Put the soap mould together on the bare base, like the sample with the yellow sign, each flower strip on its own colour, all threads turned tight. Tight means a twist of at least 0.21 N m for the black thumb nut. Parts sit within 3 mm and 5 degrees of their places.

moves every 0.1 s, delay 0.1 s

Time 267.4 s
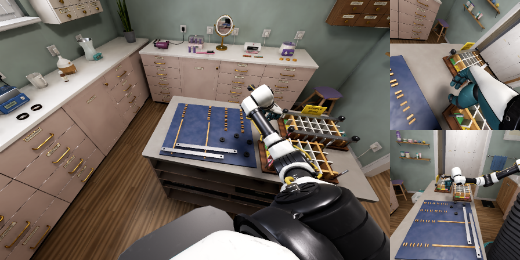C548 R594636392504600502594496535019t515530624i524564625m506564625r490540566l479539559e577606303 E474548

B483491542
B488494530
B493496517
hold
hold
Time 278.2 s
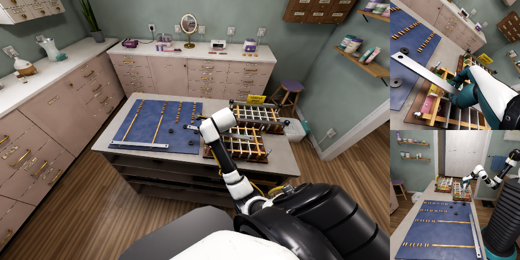C548 R531635371502600503523497597018t516532624i523565625m507565625r490542556l478542551e556628284 E474548

R545492534499492500500
R542492531500493500500
R537494527500494501500
R525501519500495500500
R514508510
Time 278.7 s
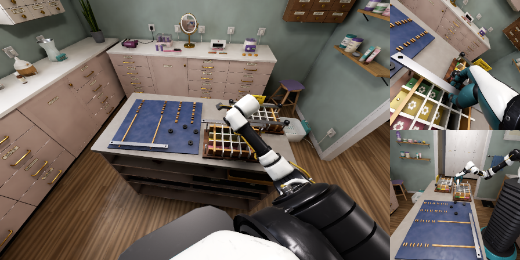C548 R550633386501600501512498599018t516532624i523565625m507565625r490542556l478542551e582611292 E474548

R503509503
R500504500501500500500
hold
hold
hold
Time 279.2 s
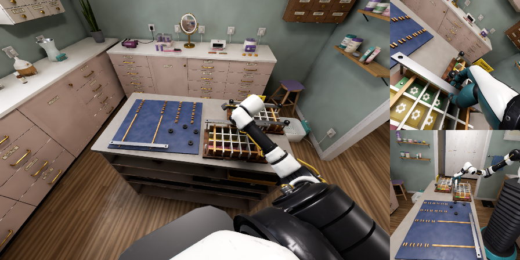C548 R553637388501600502510498599018t516532624i523565625m507565625r490542556l478542551e582611291 E474548

R500497500501499500500
R501498500
R500498500
hold
R498498499500501499500
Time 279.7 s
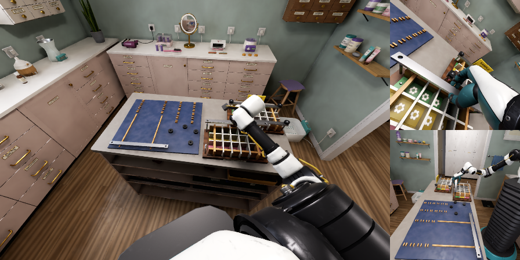C548 R553637388501600503509497600018t516532624i523565625m507565625r490542556l478542551e583611291 E474548

R499498499
hold
hold
hold
R499500500
R499502500
